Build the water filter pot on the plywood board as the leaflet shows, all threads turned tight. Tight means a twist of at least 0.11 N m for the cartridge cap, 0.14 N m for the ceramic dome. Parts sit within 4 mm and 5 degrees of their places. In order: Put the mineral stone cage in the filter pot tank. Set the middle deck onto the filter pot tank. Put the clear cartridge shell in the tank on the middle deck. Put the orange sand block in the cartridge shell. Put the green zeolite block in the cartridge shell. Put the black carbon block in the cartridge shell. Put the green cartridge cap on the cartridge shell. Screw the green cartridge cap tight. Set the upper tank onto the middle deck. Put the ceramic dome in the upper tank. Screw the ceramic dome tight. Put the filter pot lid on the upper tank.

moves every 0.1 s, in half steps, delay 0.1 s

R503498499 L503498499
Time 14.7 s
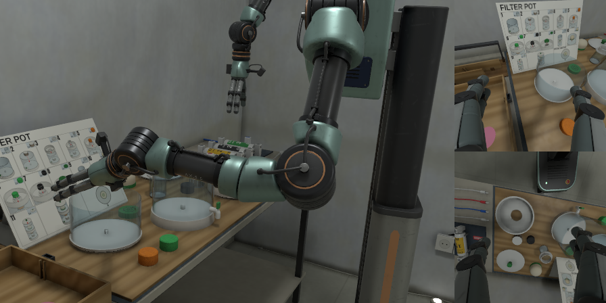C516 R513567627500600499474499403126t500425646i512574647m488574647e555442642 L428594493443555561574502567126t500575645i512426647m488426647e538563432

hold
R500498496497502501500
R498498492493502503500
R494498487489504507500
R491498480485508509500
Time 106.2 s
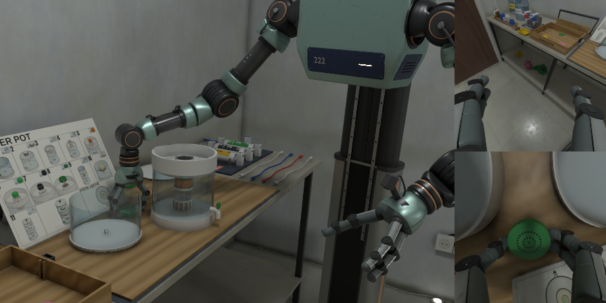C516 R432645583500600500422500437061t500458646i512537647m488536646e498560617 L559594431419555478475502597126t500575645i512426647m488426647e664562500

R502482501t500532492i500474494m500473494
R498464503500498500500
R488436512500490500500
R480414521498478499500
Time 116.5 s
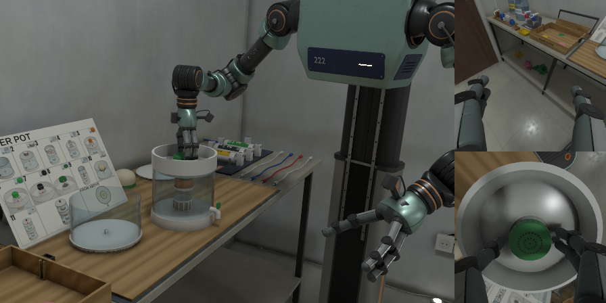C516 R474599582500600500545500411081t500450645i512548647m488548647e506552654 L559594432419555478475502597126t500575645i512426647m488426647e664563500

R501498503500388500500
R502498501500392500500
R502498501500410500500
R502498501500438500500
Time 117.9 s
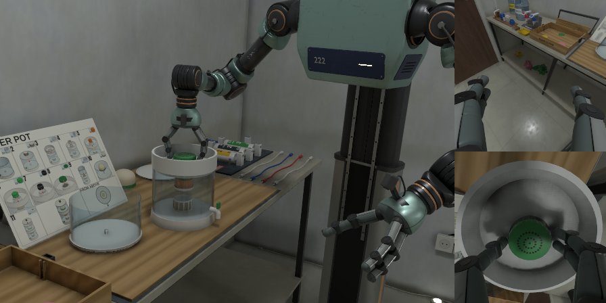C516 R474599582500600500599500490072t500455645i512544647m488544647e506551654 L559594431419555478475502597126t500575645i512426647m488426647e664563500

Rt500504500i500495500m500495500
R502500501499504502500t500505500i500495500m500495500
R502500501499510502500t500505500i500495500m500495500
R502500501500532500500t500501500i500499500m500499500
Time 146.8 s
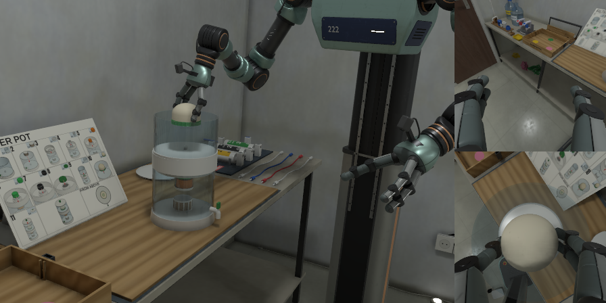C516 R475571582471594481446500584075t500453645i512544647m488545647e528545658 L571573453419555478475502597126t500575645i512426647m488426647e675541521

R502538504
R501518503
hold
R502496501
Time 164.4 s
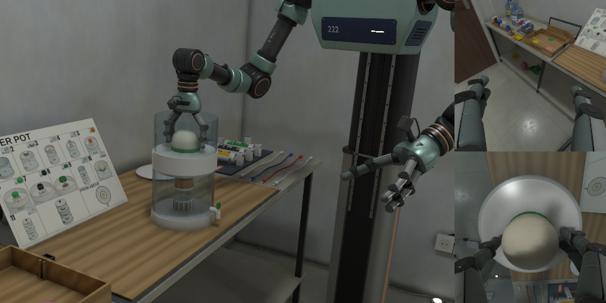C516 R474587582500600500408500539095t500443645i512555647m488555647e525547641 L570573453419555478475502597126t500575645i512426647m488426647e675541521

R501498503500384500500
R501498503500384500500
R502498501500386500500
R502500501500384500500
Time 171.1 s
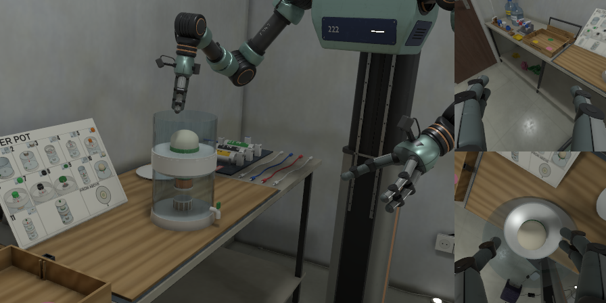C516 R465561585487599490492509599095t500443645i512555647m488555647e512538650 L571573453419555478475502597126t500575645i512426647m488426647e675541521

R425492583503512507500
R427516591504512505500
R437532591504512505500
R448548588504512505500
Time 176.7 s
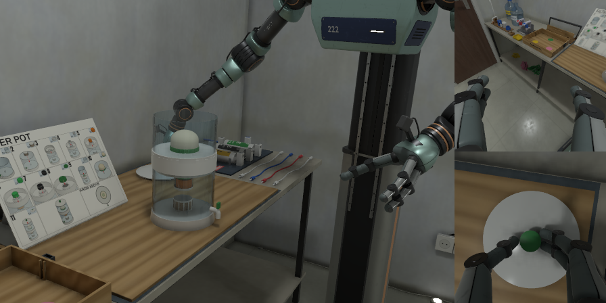C516 R442638685465593509526500597032t500474645i512522647m488522647e521529680 L570573453419555478475502597126t500575645i512426647m488426647e675541521

Rt500499500i500499500m500499500
Rt500511496i500492497m500492497
Rt500523490i500483493m500483493
Rt500531485i500477490m500476490
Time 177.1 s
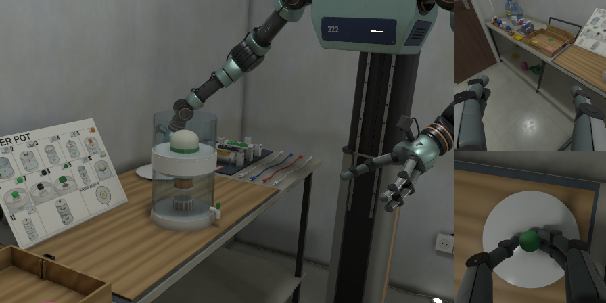C516 R442638685465593509526500597025t500477644i512519646m488520646e521529680 L570573453419555478475502597126t500575645i512426647m488426647e675541521

hold
R502494501t500529487
R501482503t500528487
R504466500500498500500i500477491
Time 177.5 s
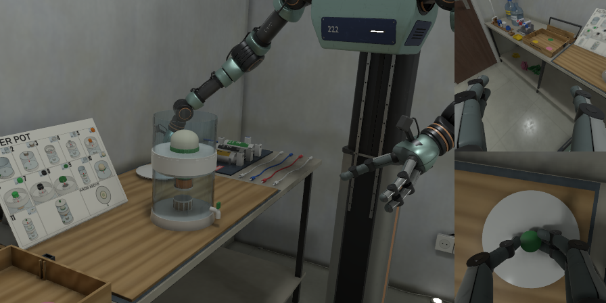C516 R442637685465593509526500596024t500478644i512519646m488519646e521529680 L570573453419555478475502597126t500575645i512426647m488426647e675541521

R519458481501490498500
R539458456502484497500
R561470434501476494500
R576480422500472493500
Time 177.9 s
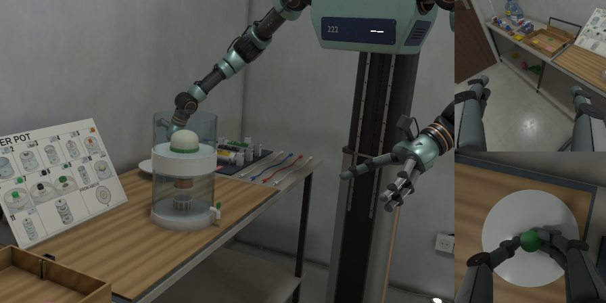C516 R447630680466594508519499598024t500478644i512519646m488519646e523522689 L570572453419555478475502597126t500575645i512426647m488426647e675541521

R584486418499470494500
R586484417499470494500
R588480422499470494500
R588476425497468493500
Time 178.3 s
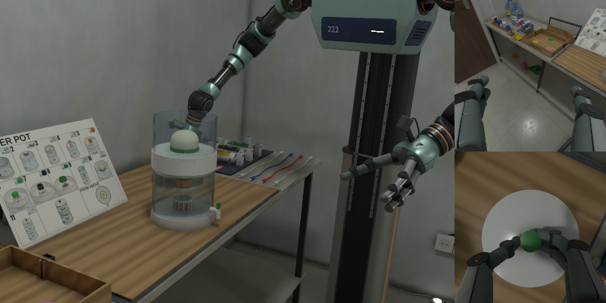C516 R464627663469595501497498600024t500478644i512519646m488519646e527516696 L570573453419555478475502597126t500575645i512426647m488426647e675541521

R589474428496468495500
R589474428496470495500
R593472428496470495500
R591470429496470495500
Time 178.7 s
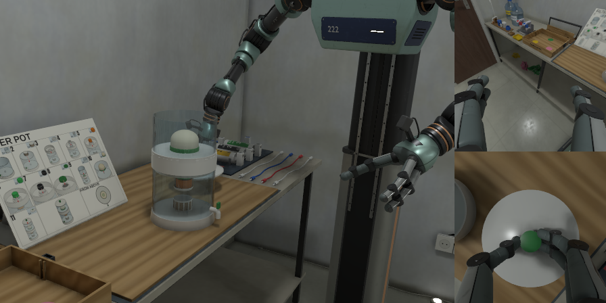C516 R482622647473596492476501597024t500478644i512519646m488519646e531513699 L570573453419555478475502597126t500575645i512426647m488426647e675541521

R588468430496470495500
R586466429497470498500
R586464429497472498500
R586460426495472497500
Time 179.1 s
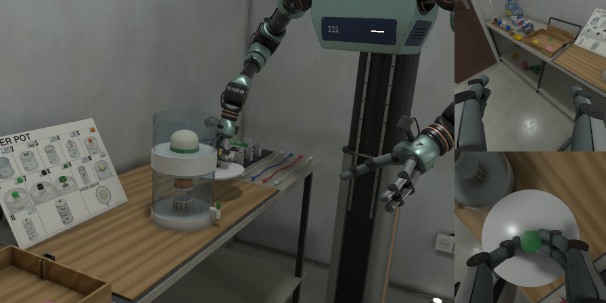C516 R499616632477596485456503590024t500478644i512519646m488519646e539515701 L570573453419555478475502597126t500575645i512426647m488426647e675541521

R582458424493470496500
R575456424492470498500
R570452416492470498500
R561450413492470498500
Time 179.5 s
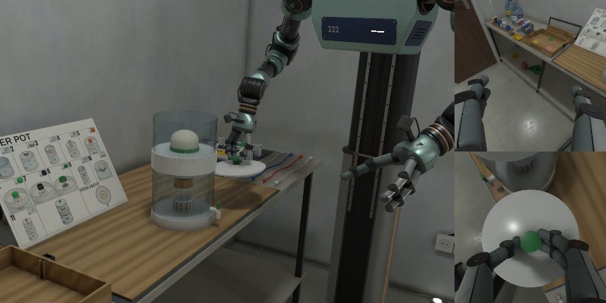C516 R516607616483596477438508578024t500478644i512519646m488519646e555523698 L570573453419555478475502597126t500575645i512426647m488426647e675541521

R550448411492470498500
R543442407491468499500
R530440406489470498500
R519436404488472497500
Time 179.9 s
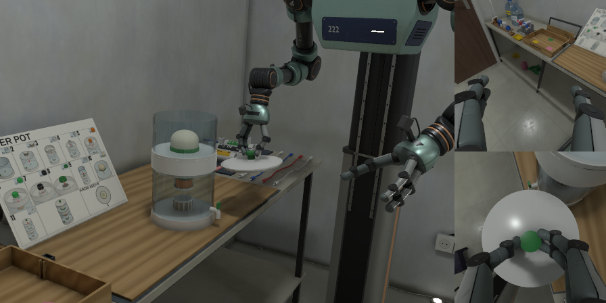C516 R525596597489594468423512563024t500478644i512519646m488519646e575535683 L571573453419555478475502597126t500575645i512426647m488426647e675541521

R504432406489474495500
R493426409489474495500
R485420413488476497500
R479418419488480497500
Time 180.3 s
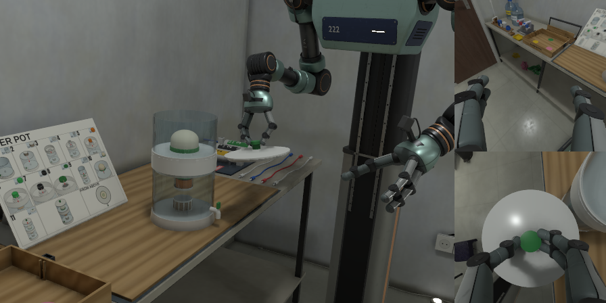C516 R526582577498592460413519546024t500478644i512519646m488519646e580547660 L571573453419555478475502597126t500575645i512426647m488426647e675541521

R475416426487484499500
R473412434487488502500 L501498503
R468406438486492503500
R462406446486498503500
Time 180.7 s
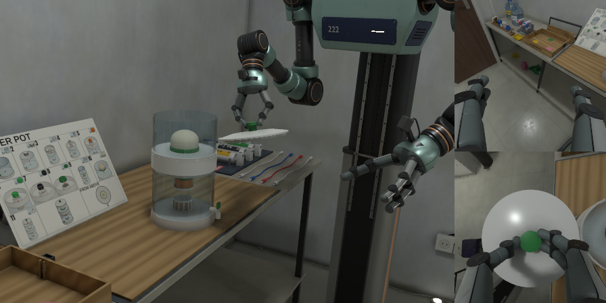C516 R520565562503588452409522535024t500478644i512519646m488519646e570553640 L570573453419555478475502597126t500575645i512426647m488426647e675541521

R447410465490504505500
R431420490496512510500
R413444524505520510500
R406468550512526512500
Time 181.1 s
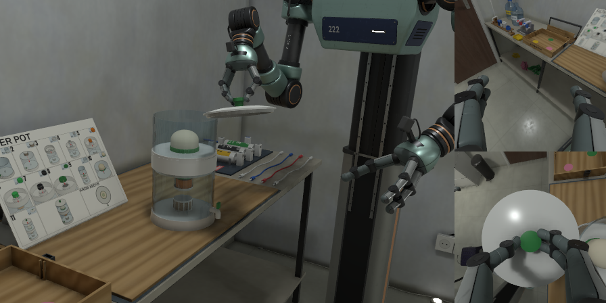C516 R508547556496585448410519538024t500478644i512519646m488519646e550554630 L571573453419555478475502597126t500575645i512426647m488426647e675541521

R405492566515528509500
R407500572516528508500
R414504571518526504500
R422506569517526503500
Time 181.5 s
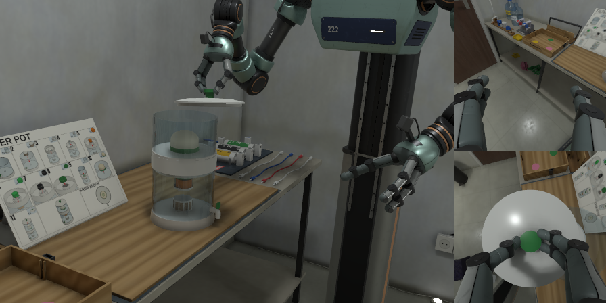C516 R489546569482590461418508557024t500478644i512519646m488519646e523545648 L570573453419555478475502597126t500575645i512426647m488426647e675541521

R433506560514524504500
R448506550511518502500
R466510536506512501500
R482516522503508502500
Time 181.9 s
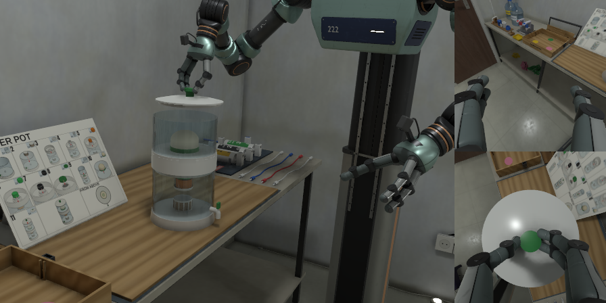C516 R476548581476593472427502569024t500478644i512519646m488519646e509531664 L570573453419555478475502597126t500575645i512426647m488426647e675541521

R494512510502504501500
hold
R502498501
hold
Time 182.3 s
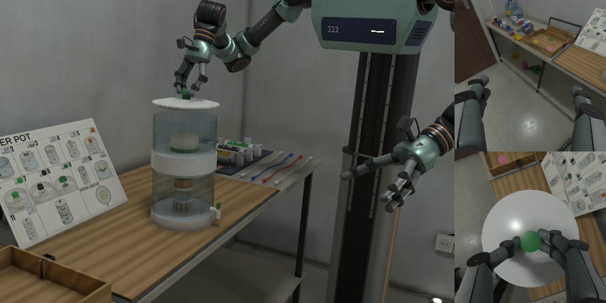C516 R474550582475593474429501571024t500478644i512519646m488519646e509528667 L570573453419555478475502597126t500575645i512426647m488426647e675541521

R501500503
R500516500504500500500
R498532499507500500500t500527488i500477490m500476490
R501532498507500500500
R502524501
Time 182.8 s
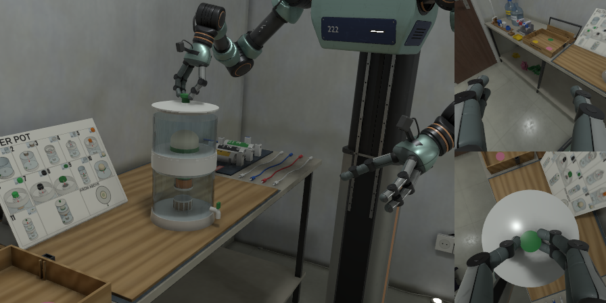C516 R473554582475594476429499571024t500478644i512519646m488519646e512533664 L570573453419555478475502597126t500575645i512426647m488426647e675541521

R503518502
R502516504
R501508503
R501502503
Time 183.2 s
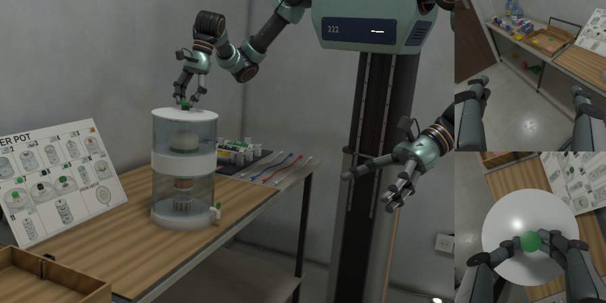C516 R474558582475594478429498571024t500478644i512519646m488519646e516537662 L570573453419555478475502597126t500575645i512426647m488426647e675541521

hold
hold
Rt500521492i500482493m500482493
R501498503t500507498i500494498m500494498
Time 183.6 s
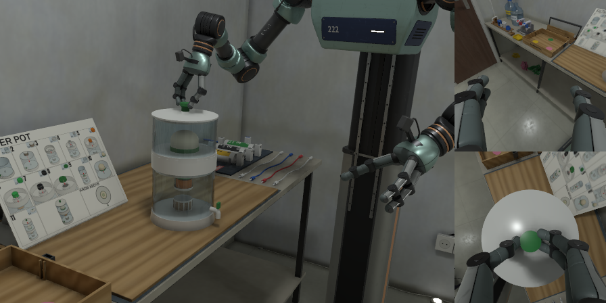C516 R473559582475594478429498571024t500478644i512519646m488519646e516537662 L570573453419555478475502597126t500575645i512426647m488426647e675541521

Rt500499500i500501500m500501500
R501496503t500498500i500502500m500502500
Rt500497500i500503500m500503500
R501494503t500497500i500504500m500504500
R501482503t500492500i500509500m500509500
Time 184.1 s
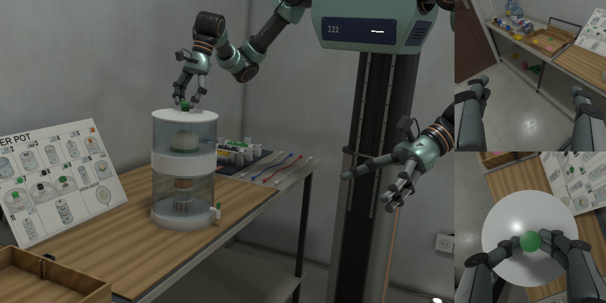C516 R473559582475594478429498571031t500474644i512522646m488522646e516537662 L570573453419555478475502597126t500575645i512426647m488426647e675541521

R496468502t500494500
R478452512t500497501
R454444526t500499501
R427446539
